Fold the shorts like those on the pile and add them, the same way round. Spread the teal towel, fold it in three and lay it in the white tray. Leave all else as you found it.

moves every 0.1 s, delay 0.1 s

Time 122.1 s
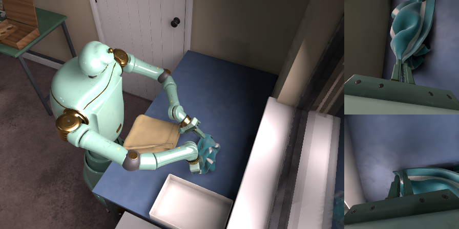C551 R532835420526597501496500600006e453762395 L543820467574557464448582525005e484786556

R499504500
hold
R499503501500500500490
hold
hold
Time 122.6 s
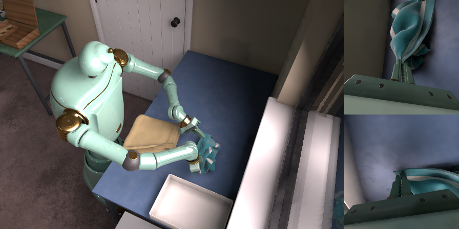C551 R532835420526596501496500600004e453762395 L543820466574557464448582525005e484786556

R499504500
hold
hold
R499503501
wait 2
Le505493501
Le512481501
Le516473501
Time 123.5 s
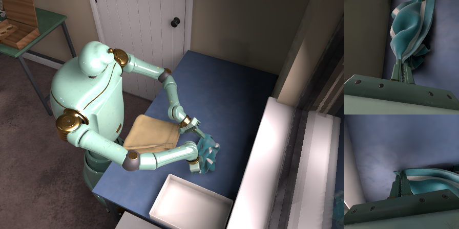C551 R532835420526596501496500600004e453762395 L543820466574557464449582525005e485785556

Le516470499
Le516469497
L500500501e514468495
Le513468492
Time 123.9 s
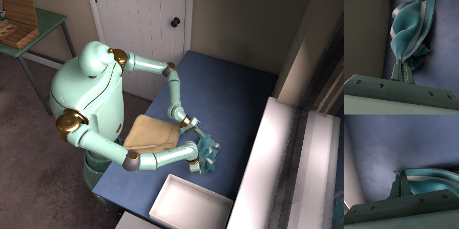C551 R532835420526596501496500600004e453762395 L543820466574557464449582525005e492772556

L500500501e512467490
Le510468488
Le507475489
R499502500 L500499501501499501500
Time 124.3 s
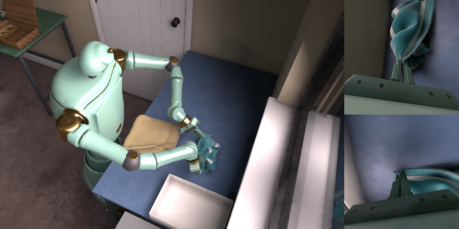C551 R532835420526596501496500600004e453762395 L543819467574557464449582524005e497759552

R499499500500501500500 L500499501501498501500
R499496500500502500500 L500497501
R499492500500502500500 L499495500500497500500
R499488500500503501500 L498494501500495501500
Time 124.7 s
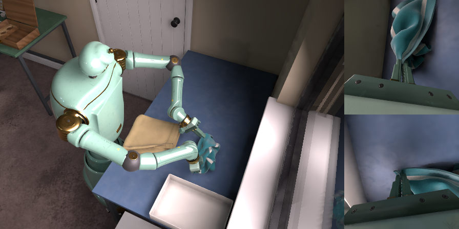C551 R532834420526596501498500600004e453762395 L543819467574558466448582524005e498755550

R500485500500504501500 L498493501501494501500
R501482500500505500500 L499491501501493501500
R500480500500506500500 L499490502500492501500
R500477499500507500500 L498488502500491501500
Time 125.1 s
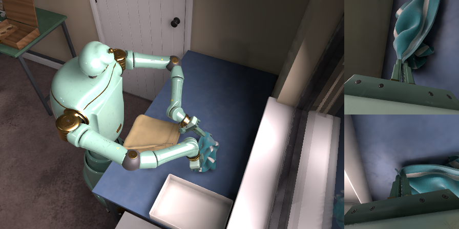C551 R533827420526597499504500600004e453758394 L543816467576559473444581520005e498755548

R500475499500508500500 L498486501501491502500
R501473499500508500500 L498484501501490502500
R501473499500505500500 L498482501501490502500
R502472500500501499500 L498481501500493502500e502488493
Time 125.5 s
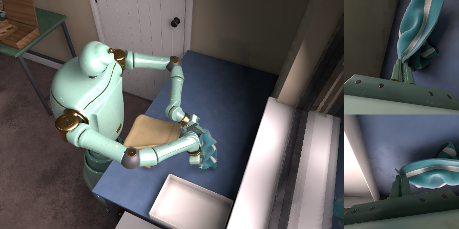C551 R533816420526597496515500599004e454752393 L542810468577561484440579512005e499753545

R503471500499499498500 L498480501500495502500
R503472499499497497500 L498479501501496502500
R503471499500497497500 L498477500501496502500
R503471498500497497500 L498476499500496502500
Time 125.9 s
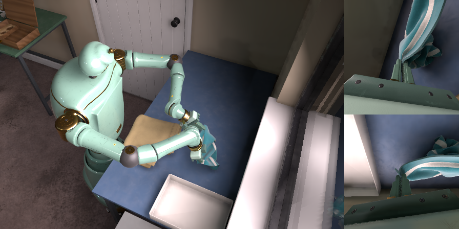C551 R534804420529596496512500599004e454745391 L541801468576564490437577508005e499748543

R504472498500497497500 L498475499500496502500
R505473499500496497500 L498475500500496502500
R505472499500496497500 L498474500500496502500
R504472498500497497500 L498473499500496502500
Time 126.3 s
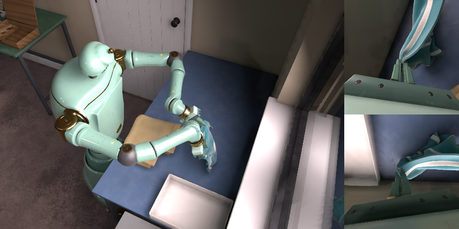C551 R537792419534594498507500600004e453739389 L540790468575566494434575505005e500742542

R504471498500497497500 L498473499500496502500
R504471498500496497500 L498472499500497502500
R504472498499496497500 L498472500501497502500e498480495
R504472498499497497500 L497472499501496502500e497479494
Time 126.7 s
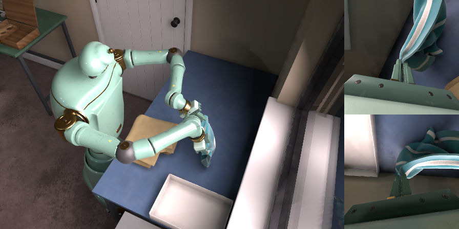C551 R539779418538593500502500600004e452733389 L540778467573568498432573502005e499735540

R504472498500497497500 L497472499500496502500e496479494
R504471499500496497500 L498473499500496502500
R503472499500496497500 L498473499500496501500
R503472499500496496500 L498473499500496500500
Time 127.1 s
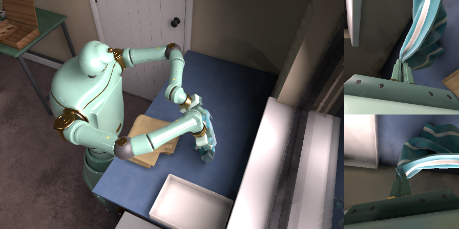C551 R540767417542591501497500600004e451727389 L539767467571570502430571498005e498726538

R503472499500496496500 L497472499500496500500
R503471499501497496500 L497472499500497500500
R503471499501497496500 L497472499500497500500
R503472499500497496500 L497473500500497500500
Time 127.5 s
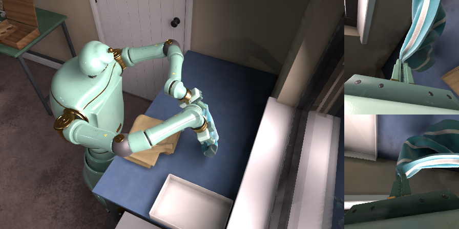C551 R542755417547588504492499600004e450722390 L538755466571571506430571495005e496718535

R503472499500497496500 L497472499500496500500
R503471500501496496500 L497472499500496500500
R502472500501496497500 L497472499500497500500
R502472499500497496500 L497472499500497500500
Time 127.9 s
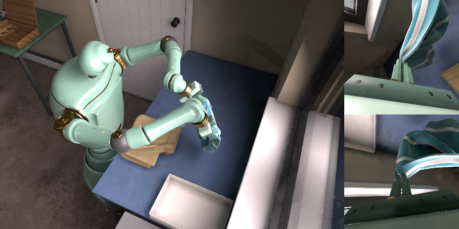C551 R544743416551586508487499599004e450717391 L537743466570571509430571491005e493711533

R503472499500497496500 L497472499500497499500
R503471499501497496500 L497471498500496499500
R502472500501497496500 L497471498499496500500
R502472499500497496500 L497471499499497500500
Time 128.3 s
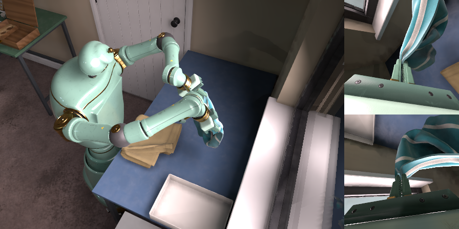C551 R545731416555583511482499598004e449713394 L536731465570571513431571488005e489704529

R502473499500497496500 L496472499500497499500
R502473500500497496500 L497473499500497499500
R501476499500497497500 L497476498500497500500
R501479500500497497500 L497478499500497500500
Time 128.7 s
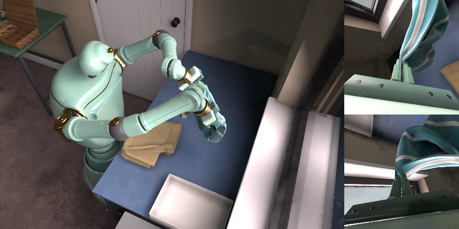C551 R546720415559580513478500598004e449708399 L535719464569570515431571485005e484698525

R502482500500498497500 L497481499
R502484500500498498500 L497484499500499499500
R501486500500498498500 L498487500500498499500
R500489501 L499489500
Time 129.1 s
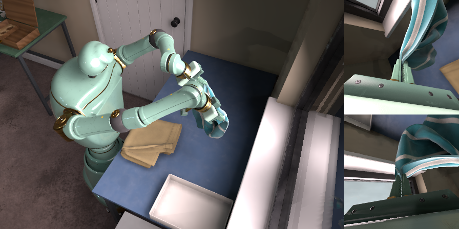C551 R547712415561578516475500597004e450704406 L533712464569570517432571483005e481694522

R500492500e502498519 L499492499
R500495500500500499500e504498516 L499494500
Re502499509 L499496501499499500500
R499498500
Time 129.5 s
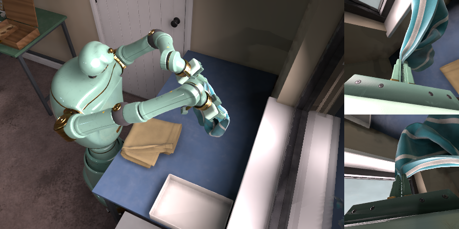C551 R547710415562577516474500597004e450703413 L533709464569570518432571482005e479693520

L499499500500500500500
R499499500500499500500
hold
hold
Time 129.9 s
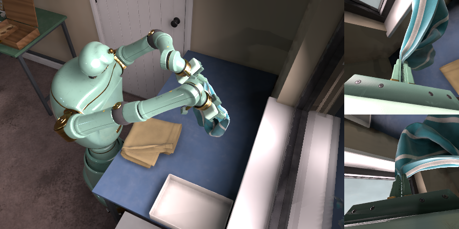C551 R547710415562577517474500596004e450703414 L533709464569570518432571482005e479693520

hold
hold
hold
hold
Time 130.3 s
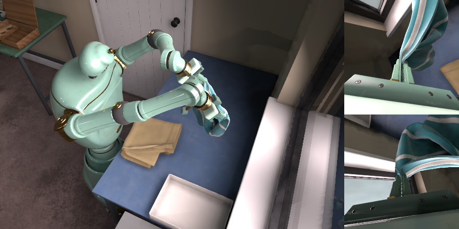C551 R547710415562577516474500596004e450703414 L533709464569570518432571482005e479693520

hold
R499499500
hold
hold
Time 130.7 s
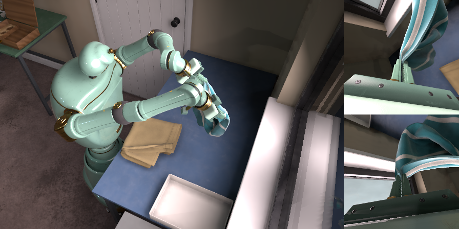C551 R547710415562577517474500596004e450703414 L533709464569570518432571482005e479693520

hold
hold
hold
hold
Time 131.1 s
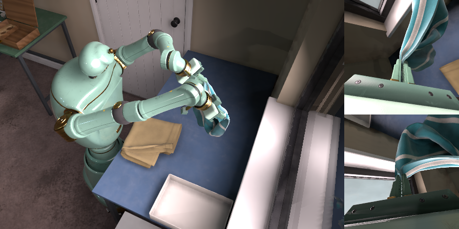C551 R547710415562577516474500596004e450703415 L533709464569570518432571482005e479693520

hold
hold
R499500500e500501494 L500501500
R500502500e499502491 L500502500
R500505500500501501500e498503489 L501505500
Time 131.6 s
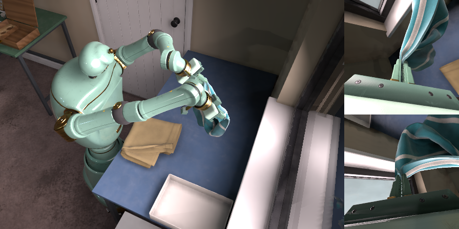C551 R547710415562577516474500596004e450703414 L533709464569570518432571482005e479693520

R500509499 L502508500500501499500
R500512499500501501500 L504512500500502499500
R501514499500502501500 L505515499500502499500
R501517499500502502500 L505518499500502499500
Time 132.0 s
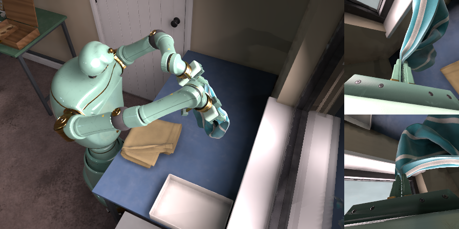C551 R547713415561578515475500597004e450705407 L535713464570570517432572483005e481695521

R500520500500502503500 L506521500500503498500
R500523500500503503500 L507524500500503498500
R500526500500503503500 L507527499500503498500
R500527498500503503500 L508528499500503498500
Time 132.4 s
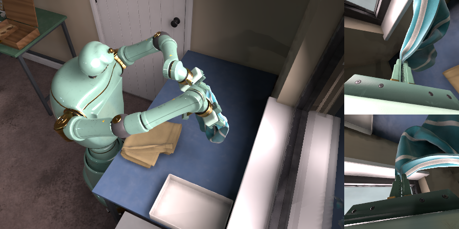C551 R548722415559580513479500598004e450709402 L538722463572568515433573486005e485700524

R499528499499503503500 L507527499500504498500
R499527499499504503500 L506527500500504498500
R499527500500504503500 L505528501501504498500
R499526499500504503500 L505528501501503498500
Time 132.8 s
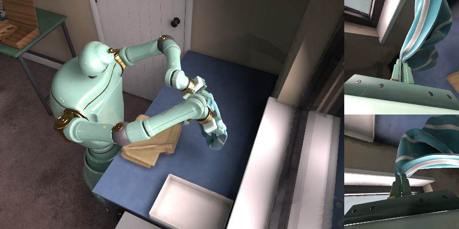C551 R548735414555583509485500599004e451714397 L541734463575566511435575490005e490707527

R499527499500504504500 L505528500500504498500
R498527500500504504500 L504527501500504498500
R498528501499503503500 L503528502500504497500
R498527500499504503500 L502528502500504497500
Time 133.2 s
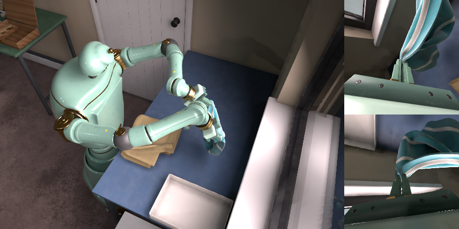C551 R548747414551586506490499600004e452719395 L544747463577564507437577494005e494714531

R498527499500504503500 L502528502500504497500
R498528501500504503500 L502528502500504497500
R497528502500504503500 L502528502500504496500
R496527503500504503500 L501528503500504496500
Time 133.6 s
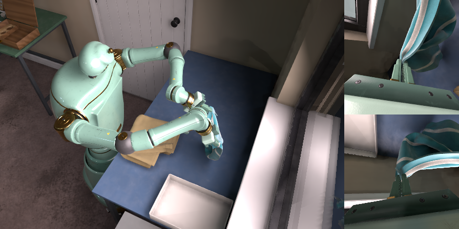C551 R547759414548588502496500600004e453724393 L545759464580560503440580497005e497722534

R495527503500504503500 L501527503500504496500e504515507
R494528503500504503500 L501528503500504496500e503514506
R494528503500504503500 L501528503500504496500
R494527504500504503500 L501527503500504496500
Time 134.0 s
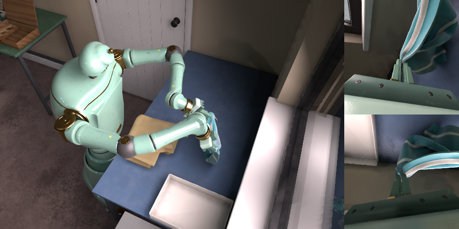C551 R546772415544590500501500600004e453730392 L546772465583555499445583501005e498729537

R494528505500504503500 L501528503500504496500
R494528504500505503500 L501528502499504496500
R493528504500505503500 L500528501500504496500
R492528504501504504500 L500528501500504496500
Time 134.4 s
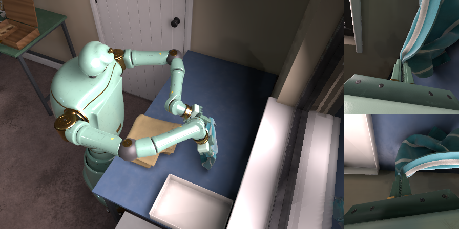C551 R543784416540592497508500600004e454735392 L547784466586550494450586503005e499737539

R492527503501503504500 L499528501499504496500e500516500
R492528502500503503500 L498528501499504496500
R492527503500503503500 L497527500499503497500
R491527503501504504500 L496528501500503497500
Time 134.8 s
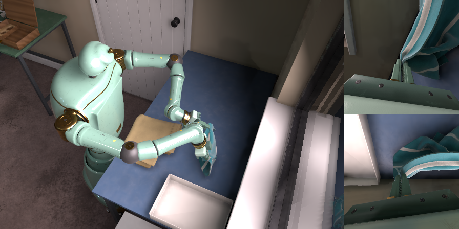C551 R540797418535594496512500599004e454741393 L547797466589545488455589506005e499745539

R491527503501504504500 L496527502500503497500
R492525503500503503500 L495525502499503497500e499514499
R492523503500503503500 L495522501499503497500
R492519503 L495519501500503498500
